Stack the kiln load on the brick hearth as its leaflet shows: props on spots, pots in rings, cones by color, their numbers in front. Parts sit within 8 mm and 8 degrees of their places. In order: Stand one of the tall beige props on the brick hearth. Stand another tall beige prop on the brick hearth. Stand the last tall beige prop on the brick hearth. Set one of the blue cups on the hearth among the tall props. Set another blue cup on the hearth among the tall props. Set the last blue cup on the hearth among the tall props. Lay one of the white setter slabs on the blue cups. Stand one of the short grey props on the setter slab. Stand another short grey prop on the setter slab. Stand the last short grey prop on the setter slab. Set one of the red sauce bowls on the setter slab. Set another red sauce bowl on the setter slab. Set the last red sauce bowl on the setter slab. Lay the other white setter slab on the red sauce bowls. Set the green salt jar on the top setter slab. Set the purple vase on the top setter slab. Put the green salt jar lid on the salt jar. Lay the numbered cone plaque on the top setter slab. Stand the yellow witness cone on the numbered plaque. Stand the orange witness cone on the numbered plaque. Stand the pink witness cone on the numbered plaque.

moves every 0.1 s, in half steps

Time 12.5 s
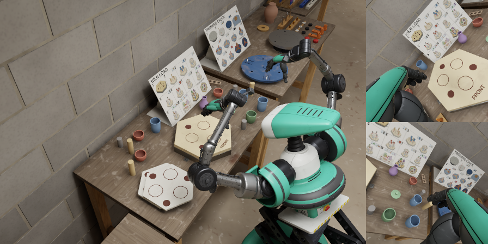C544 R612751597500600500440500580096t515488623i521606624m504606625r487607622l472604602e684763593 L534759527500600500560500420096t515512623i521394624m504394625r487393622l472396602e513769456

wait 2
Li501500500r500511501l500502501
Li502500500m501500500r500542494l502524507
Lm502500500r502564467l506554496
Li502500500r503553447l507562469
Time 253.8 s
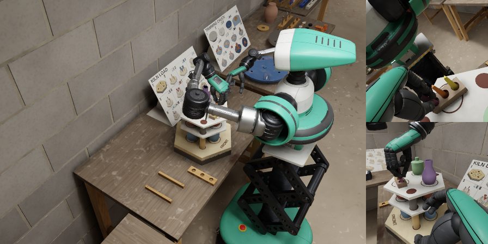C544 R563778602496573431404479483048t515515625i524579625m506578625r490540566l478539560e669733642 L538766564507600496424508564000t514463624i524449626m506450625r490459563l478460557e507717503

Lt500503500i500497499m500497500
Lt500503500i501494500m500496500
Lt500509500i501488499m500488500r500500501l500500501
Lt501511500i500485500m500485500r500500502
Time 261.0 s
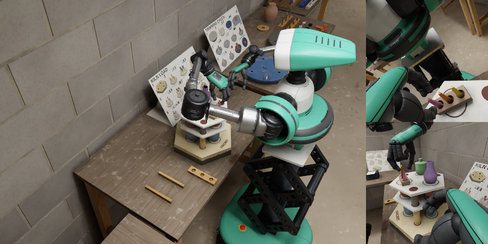C544 R569776608499572431406477477048t515515625i524579625m506578625r490540566l478539560e671732641 L538758563506600497413507550026t515474624i523433625m506433625r490459566l478460559e507714498

R535488533500510498500e539482483 L482432457500484502500e499470444
R530488528502514496500e539482481 L470430424500474504500e498474406
R519490514 L457434399501468506500e502484379
R506498503502502498500 L452448386501464506500e511498367
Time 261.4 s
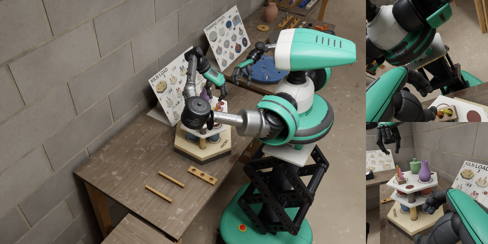C544 R574774613496572431404478483048t515515625i524579625m506578625r490540566l478539560e679729638 L532746550504600499406504535026t515474624i523433625m506433625r490459566l478460559e506709481

L448470380501462506500e523510364
L448486382499464506500e533520369
L457502397498474504500e533528397
L467506422498486502500e528524427
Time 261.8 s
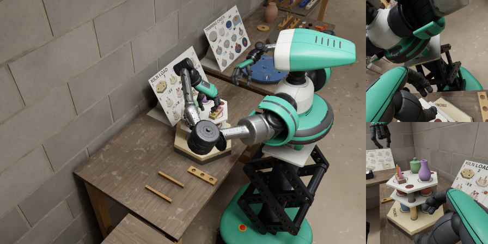C544 R574774613496573431404479483048t515515625i524579625m506578625r490540566l478539560e678729638 L521742524500600501401500510026t515474624i523433625m506433625r490459566l478460559e513713453

L482506457498494500500
hold
hold
hold
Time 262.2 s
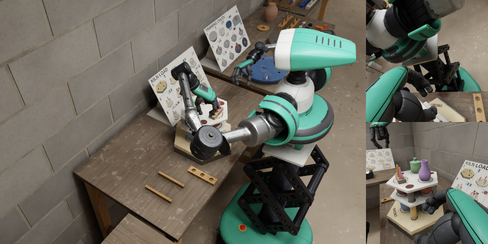C544 R574774613496573431404479483048t515515625i524579625m506578625r490540566l478539560e678729638 L519743520500600500400500509026t515474624i523433625m506433625r490459566l478460559e515714449

hold
hold
hold
hold
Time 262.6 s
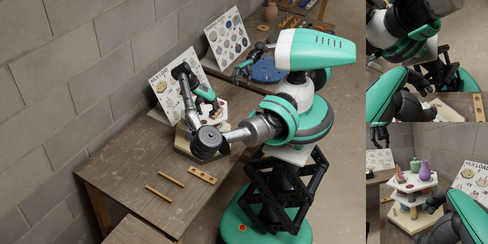C544 R574774613496573432404479483048t515515625i524579625m506578625r490540566l478539560e678729638 L519743520500600500400500509026t515474624i523433625m506433625r490459566l478460559e514714449

hold
hold
hold
hold
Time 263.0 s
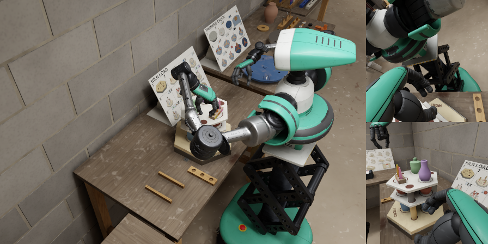C544 R574774613496573431404479483048t515515625i524579625m506578625r490540566l478539560e678729638 L519743520500600500400500509026t515474624i523433625m506433625r490459566l478460559e514714449

hold
hold
hold
hold
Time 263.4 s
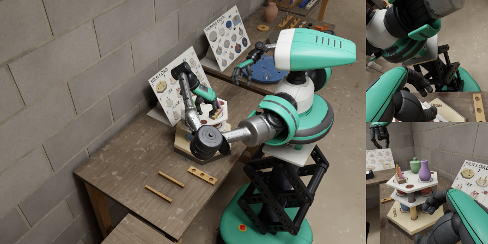C544 R574774613496573431404479483048t515515625i524579625m506578625r490540566l478539560e678729638 L519743520500600500400500509026t515474624i523433625m506433625r490459566l478460559e514714449

done
